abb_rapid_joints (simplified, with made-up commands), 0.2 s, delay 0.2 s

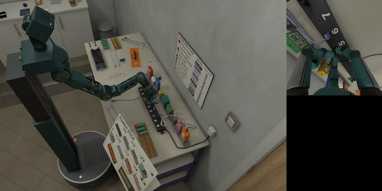R joints 4 34 82 -34 -85 -127, 613 -103 76, 14 -3 -99, -47 88 -9, 2, tips 0 -9 136, 11 6 153, -6 4 134. Torso joints 684. Base. Camera 204 -963 1298, 23 59 -77, 94 -35 1
MoveAbsJ [4.1,33.9,82.2,-34.0,-84.6,-126.9], v10, fine, tool0;
g_MoveTo 2.4;
Set_thumb [0.0,-8.7,136.0];
Set_index [10.7,6.2,152.8];
Set_middle [-6.5,3.7,134.5];
Set_torso [683.9];
Set_base [0.0,0.0,0.0];

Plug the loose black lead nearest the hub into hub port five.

MoveAbsJ [4.0,33.5,80.7,-34.3,-83.2,-126.0], v30, fine, tool0;
g_MoveTo 0.0;
Set_thumb [0.0,2.9,127.0];
Set_index [10.5,6.2,152.8];
Set_middle [7.3,-4.6,122.4];
